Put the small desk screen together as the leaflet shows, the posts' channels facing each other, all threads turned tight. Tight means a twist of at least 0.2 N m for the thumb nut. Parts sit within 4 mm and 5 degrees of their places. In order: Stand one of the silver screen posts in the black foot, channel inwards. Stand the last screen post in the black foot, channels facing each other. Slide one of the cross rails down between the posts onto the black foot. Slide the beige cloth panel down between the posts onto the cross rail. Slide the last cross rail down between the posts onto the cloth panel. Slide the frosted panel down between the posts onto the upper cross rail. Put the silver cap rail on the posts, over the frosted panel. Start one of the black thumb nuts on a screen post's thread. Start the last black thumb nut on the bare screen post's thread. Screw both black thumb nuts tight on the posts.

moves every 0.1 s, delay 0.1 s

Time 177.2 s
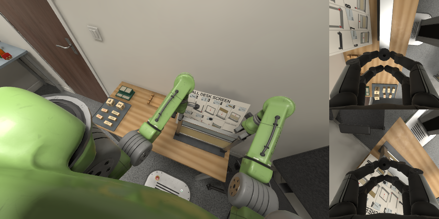C559 R597656310500600500401500484020t519483647i518519646m482506643r482494643e559612246 L517656339500600500445500417020t518518647i518482647m482492643r482508644e471615283

R507499498500554500500i500484494e503499502 L506499504501554500500t500489496m500502499r500498499e505499506
R507499496500555500500r500503498e503501501 L507499502501555500500i500514495m500501500r500499500e506499505
R506499494500555500500t500511496m500497499r500503499e502499499 L507499501500555500500t500491496m500499500r500501500e505499505
R505499493500555500500i500485495m500498499r500502499e501500498 L507500499500555500500t500491497i500513496e505498504
R504499492500554500500t500510496i500486495e501502498 L507499498500554500500e504498502
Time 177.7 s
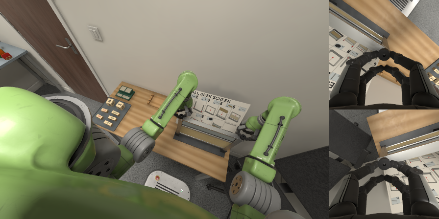C559 R601656308500600500435500576021t518483647i518519646m482506643r482494643e560612245 L521656341500600500400500504020t518518647i518481647m482493643r482508643e473614285

R502499491500555500500r500502499e500502497 L506499496500555500500t500490497m500501500r500499500e504499501
R500499491500555500500m500499499e499501496 L506499494500555500500t500489496i500515494m500502499r500498499e503500500
R498500491500555500500e498502495 L505499493500555500500e501500498
R497500491500555500500e497502495 L503500492500555499500i500514495m500501500r500499500e500500497
R495499492500554501500i500485495m500497499e497501495 L501499492500554499500t500490496e499501497
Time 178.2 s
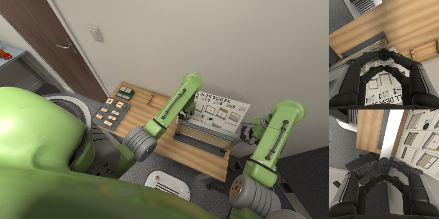C559 R602656304500600500533500595021t518483647i518519646m482507643r482494643e559612242 L525656339500600500453500588020t519518647i518482647m482493643r482507643e474614284

R494499493500554501500t500511496i500484494m500496499r500503499e497502495 L500499491500554500500e499501497
R493499494500555500500e496503495 L499500491500555500500t500491497i500513496e498501496
R492499495500555500500 L497500491500555500500m500499500r500501500e497503496
R491499497500555500500m500497499e496502497 L495499492500555500500i500512496e496502495
R490500499500555500500 L494500493500554500500e495502495
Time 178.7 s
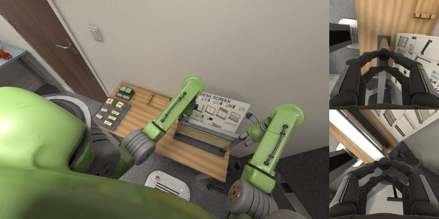C558 R599656301500600500598500521021t518483647i518519646m482506643r482493643e556613239 L525656335500600500552500586021t519518647i518481647m482492643r482508643e472615281

R491499501500555500500t500510496i500486495m500498499r500502499e497501499 L493500494500554500500e495504495
R492499501500551500500t500508497i500489496m500499499 L492499496500551500500t500493498i500509497
R495499501500530500500t500503499i500496499m500499500r500501500 L495499498500531500500t500498499i500503499
R498500500500508500500t500499500i500501500m500501500r500499500 L498500499500508500500t500501500i500499500
R500500499500496500500i500501500m500501500 L500500499500495500500t500501500i500499500m500499500r500501500
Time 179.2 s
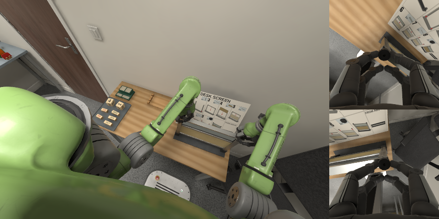C558 R596655302500600500584500446022t518482647i518520647m482507643r482493643e555611238 L522655333500600500597500524022t519519647i518481647m482492643r482508643e471616280

R501499498500488500500t500498500i500502500m500502500r500498500 L501499500500488500500t500502500i500498500m500497500r500503500
R504499497500470500500t500498500i500502500m500503500r500497500 L503499501500471500500t500502500i500498500m500496500r500504500
R506499497500453500500t500494500i500505500m500508501r500491501 L505500503500453500500t500505500i500495500m500491501r500509501
R508500499500446500500t500496500i500504500m500511503r500489503 L506500505500446500500t500504499i500497499m500490502r500510502
R508500501500444500500i500501500m500511503r500489503e504504504 L505499506500445500500t500502499m500490502r500509502e505493505
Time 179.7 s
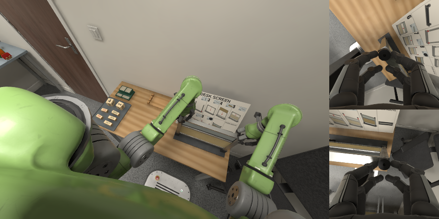C558 R598655301500600500600500496031t518477647i518524647m482512643r482488644e557614240 L524655334500600500571500570030t519523647i518477647m482486644r482514644e472612281

R507499502500444500500i500499500m500508502r500492502e503499503 L503499507501444500500m500493502r500507502e504496505
R506498503500444500500m500505501r500495501e506504507 L501499507501444500500t500499500
R505499505500445500500e505503507 L499499507500445500500e502497505
R504499506501445499500e505498507 L497499507500445499500m500499501e502501505
R503499507500444499500e504497507 L496499507500445499500e501500504
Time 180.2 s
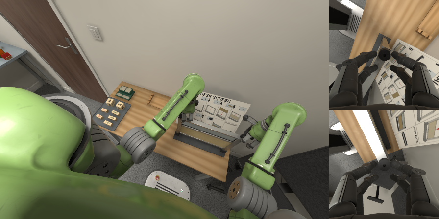C558 R602655303500600500553500585032t518476647i518524647m482522646r482478646e559614243 L525655338500600500474500597032t519524647i518476646m482478646r482523646e473610284

R501499507500444500500e504498507 L494499506500445500500m500499500e500499504
R498499508500444500500e503498507 L493499505500445500500e499500503
R497499507500445500500e502500506 L492500503500445500500
R496499506500444499500e501499505 L491500501500444500500e497502500
R494499506501444499500e500500503 L490499500500445500500
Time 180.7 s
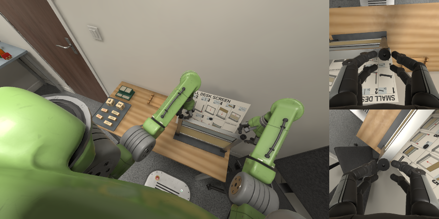C559 R602656307500600500453500588032t518476647i518524647m482523646r482477646e560614246 L522656341500600500404500527032t519524647i518476646m482477646r482523646e472610284

R492500504501444500500e498500502 L490499498500444500500e496503498
R492498503500444500500e499500502 L491499497500444500500
R491500501500445500500e497500500 L492500495500445500500e496504496
R491499501500445500500e497501499 L493499494500445500500
R491500498500444499500 L495500492500444500500
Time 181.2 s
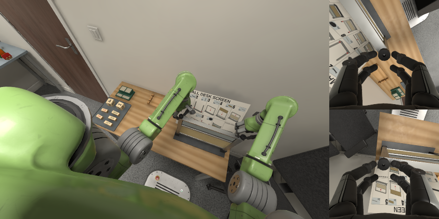C559 R598656310500600500400500503032t518476647i518524647m482523646r482477646e559614246 L518655340500600500429500430032t519524647i518476646m482477646r482523646e470610281

R491498496501444499500 L496499491500445500500
R492500494500445500500 L498500491500445500500
R493499493500444500500e496496494 L499499491500444500500e500516498
R495499493500444500500e495492492 L501499491500445500500
R496500492500444500500t500504500i500497500m500498501r500502501e496498493 L503500492500444500500t500497500i500503500m500502500r500498500e500507498
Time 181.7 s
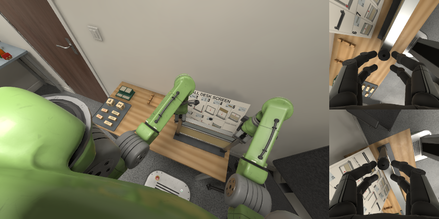C558 R594655308500600501448500414032t518476647i518524647m482523646r482477646e557615243 L517655336500600500525500403032t519524647i518476646m482477646r482523646e468611279

R498500491500445500500t500506500i500495500m500496501r500504501e498507496 L504500492500444500500t500495500i500508500m500508500r500493500
R500500491500448499500t500506500i500495500m500495500r500505500 L505500493500448500500t500495500i500510500m500510500r500491500
R501498494500467499500t500506500i500495500m500494500r500506500 L503498496500468500500t500495500i500505500m500504500r500496500
R500499497500489500500t500501500i500499500m500494500r500506500 L501499498500489500500t499500500i500499500m500504500r500496500
Rt500510496i500486495m500487495r500514495 Lt500490496i500514494m500511495r500489495
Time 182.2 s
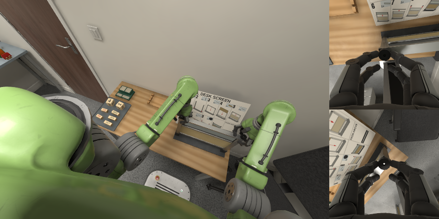C558 R594655304500600500527500404023t518482648i518520647m482517647r482483647e556618242 L519655333500600500588500452023t519520647i518481647m482484646r482516646e468609278

Rt500519491i500473488m500476488r500524488 L499500500t500481492i500528487m500524489r500476489
Rt500523489i500468484m500474485r500526485 Lt500475488i500537480m500531482r500470482
Rt500520491i500471486m500484491r500516491 Li500535481m500522487r500478487
R499499499500502500500i500471487m500485493 L499499499500502499500i500534482m500521488r500479488
R498499501500510500500i500472487r500514493 L498499499500510499500t500476489i500533483m500520489r500480489
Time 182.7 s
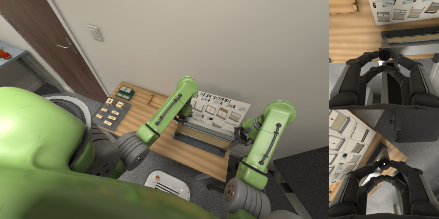C559 R594655304500600500527500404020t518483646i518519646m482505642r482495642e556618241 L519655333500600500588500452019t518518646i518483646m482495642r482505642e468609277

R498499503500520500500m500486493 L496499501500521500500t500477489r500481489
R499499505500537500500 L495499503500537500500
R500499506500551500500t501519492i500473488r500514493 L495499505500551500500t500477490i500532484m500519490r500482490
R502499507500557500500m500487493 L495499507501557500500t500478490m500518490
R504499507500558500500r500513493 L496499507500558500500
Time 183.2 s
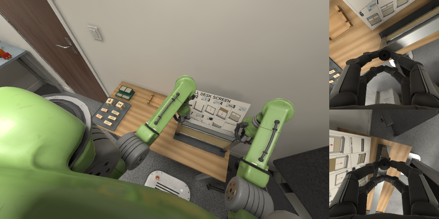C559 R594655307500600500464500407020t518483646i518519646m482505642r482495642e557613243 L517655335500600500541500409019t518518646i518483646m482495642r482505642e468613279

R505499505500558500500 L499499508500558500500i500531485
R506499504500557500500 L501499508500558500500
R507499502500557500500 L502499507500558500500e505501507
R508499501500558500500e502492501 L504499506500558500500t500479491i499531485m500517490r500483491e504496506
R508499499500558499500e502500502 L506499505500558500500e505496506
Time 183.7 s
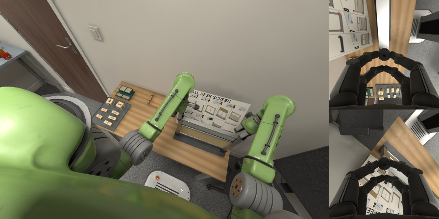C559 R597657310499600500401499489020t519483646i518519646m482505642r482494642e558608245 L517656340500600500438500421019t518518646i518483646m482495642r482505642e471616283

R507499497500558500500t500518493i500474489m500488494r500513494e502503502 L506499503500559499500e505497505
R507499495500557500500e502502501 L507499501500559499500e505498504
R506499494500558500500e502502501 L508499500500558500500e505498504
R504499492500558500500e501503500 L508499498501558500500e505498503
R503499491500558500500t500517493i501475490m500489495r500511495 L507499496500558500500i499530486m500517491e504500501
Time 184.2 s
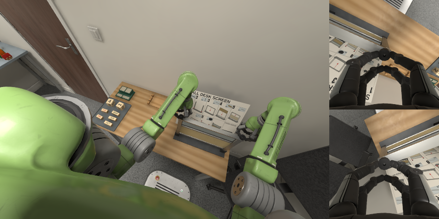C559 R602656308500600500444500583020t519483647i518519647m482505642r482495643e560609244 L522656341500600500402500520019t518518646i518483646m482495642r482505642e473614285

R501499490500558500500i501476490m500490495e499496497 L506499494500558500500e503500500
R499499490500557500500t500516493i501477490r500510495e499501498 L505499493500558499500e502500499
R497499491501557500500t500516494i501477491m500491496e499504498 L503499492500558500500e500501498
R495499491501557500500t500515494i501478491r500509496e498504497 L502499491500557500500e500502497
R494499493500551500500i501478491e498503497 L500499492500551500500i499530485m500516491r500484491e499500496
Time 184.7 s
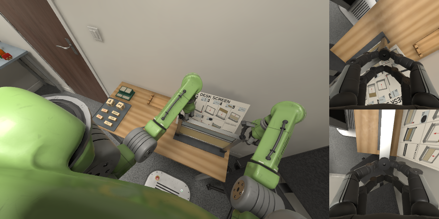C559 R602656303500600500547500588020t518483647i518519647m482506643r482494643e558609241 L525656338500600500473500596019t518518646i518482646m482495642r482505642e474615284

R495499495500542500500i501478491 L499499493500543500500i499530486e498501497
R495499496500535500500 L498499494500535500500t500480491i499530486r500484492e498502497
R495499497500530500500i501479491m500492496r500508496 L497499495500529500500i499529486
R496499498500524500500 L497499496500523500500i499529486
R497499498500518500500t501515494i501479492 L497499497500518500500i499529486
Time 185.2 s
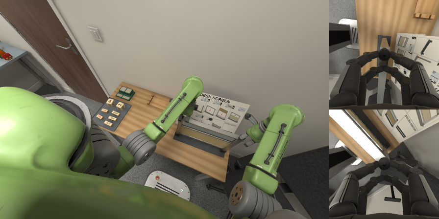C558 R600657301500600500593500537020t518483647i518519647m482506643r482494643e556609239 L525657335500600500541500591019t519518646i518483646m482495642r482505642e473617282

R498499498500510500500i501479492 L498499498500510500500i499529486
Ri501479492 Li499529486
Li499529486
Li499529486
Rt501511496i500484494m500494497r500506497 Lt500484494i499523491m500512494r500488494
R500499499500497500500t500504499i500494498m500498499r500502499e501504502 L499499500500497500500t500495498i500508497m500504498r500496498
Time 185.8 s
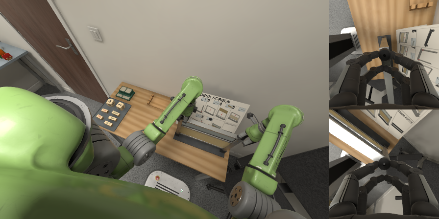C558 R599657301500600500597500525020t517483647i518519647m482506643r482494643e556609239 L525657335500600500552500585019t519518646i518482646m482495642r482505642e473617282

R501499500500493500500t500499500i500501500m500501500r500499500 L499499500500493500500t500501500i500499500m500499500r500501500
R501499500500490500500t500499500m500501500r500499500e502508503 L499499501500490500500t500501500i500499500m500499500r500501500e499492500
R501500500500489500500t500499500i500502500m500502500r500498500 L499500501501489500500t500501500i500498500m500499500r500502500
R500500500500491500500t500498500i500502500m500502500r500498500 L499500501501491500500t500502500i500498500m500498500r500502500
R500498499501493500500t500495499i500506500m500508501r500492501 L500498500500493500500t500506500i500495500m500492501r500508501
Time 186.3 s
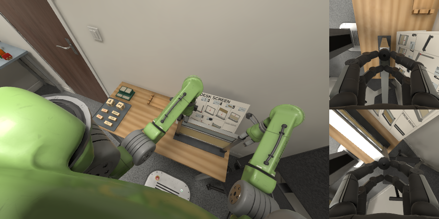C558 R600657301499600500592500540025t517480647i518521647m482508643r482492643e557612240 L525657335500600500538500592024t519520647i518480647m482493643r482508643e473615282

R502489498t501489499i500510500m500517502r500483502e503503502 L499489500500496499500t500511500i500491500m500482503r500517503
R506480496502499500500t501492500i500508500m500517503r500483503e505501503 L496481500501498498500t499507500m500482503r500517503
R514477492507500502500t501495500i500504500m500513502r500486502e506498498 L490478502502500494500m500486502r500513502
R522478488512500505500m500507502 L484478505504500489500r500508501
R524482486515500506500m500504501 L480481506505500487500m500496501
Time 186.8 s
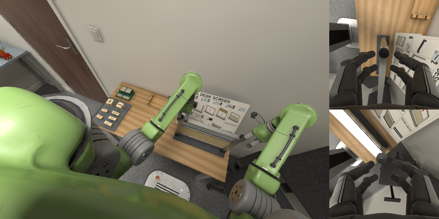C559 R605649299497600508590499544043t518471647i518530647m482526646r482474646e559611238 L522649337507600502533495594042t518529647i518471647m482474646r482526646e469613280

R524484486516500506500 L480484506505500487500
R524487487516500506500t500501500 L481488506505500489500
R525488488516500506500 L484490505504500492500
R525489488516500506500e507498496 L491495503502500496500e496506498
R525489487515500506500
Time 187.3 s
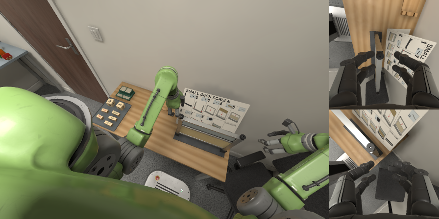C558 R618641293486592538590496544043t519471647i518530647m482528647r482472646e565610234 L514641341527596511531481593043t518529647i518471647m482471647r482528646e462617275

R523490488512500505500
R519491490509500503500 L499499499
R510495493505500501500
hold
hold
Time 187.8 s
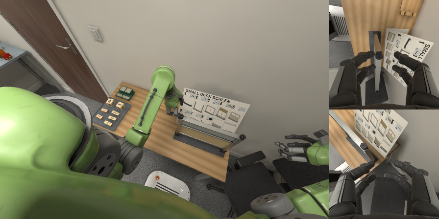C558 R627636289480583553590494543042t519471647i518530647m482528647r482472646e570608233 L513641341527596511531481593043t518529647i518471647m482471647r482529646e461617275

hold
R499499500
hold
L500500499
L499501499
